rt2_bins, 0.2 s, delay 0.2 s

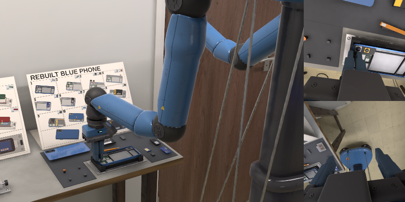R 634 -67 255, 0 0 -100, 0 -100 0, 94. L 399 376 42, 0 0 -100, 18 -98 0, 7. Base. Camera -828 669 764, 86 -35 -37, -36 -93 3

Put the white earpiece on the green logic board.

0 128 128 128 128 128 128 0 128 128 128 128 128 128 214 128 128 128
